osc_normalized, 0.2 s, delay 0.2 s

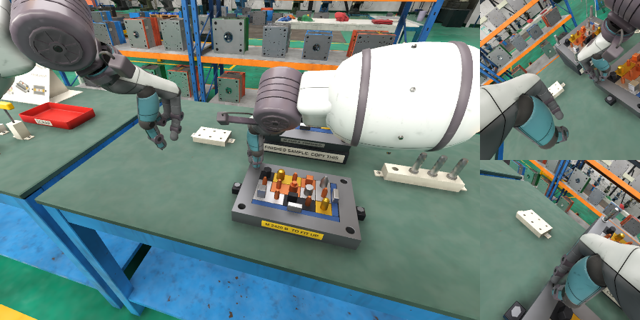R 734 120 61, 2 3 -100, 96 27 3, 4, tips 21 41 153, 34 63 155, 9 68 154. L 614 299 170, 0 0 -100, -99 16 0, 6, tips 21 -39 153, 23 -78 155, 9 -54 92. Base. Camera 260 25 427, 76 23 -61, 29 -96 0

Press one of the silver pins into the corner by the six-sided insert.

[0.000, 0.000, 0.002, 0.000, 0.000, 0.000, 0.91, -0.003, -0.048, 0.010, 0.004, 0.028, 0.009, 0.002, 0.028, 0.010, 0.000, 0.000, 0.000, 0.000, 0.000, 0.000, 0.90, 0.000, 0.000, 0.000, 0.000, 0.000, 0.000, 0.000, 0.000, 0.000, 0.000, 0.000, 0.000]
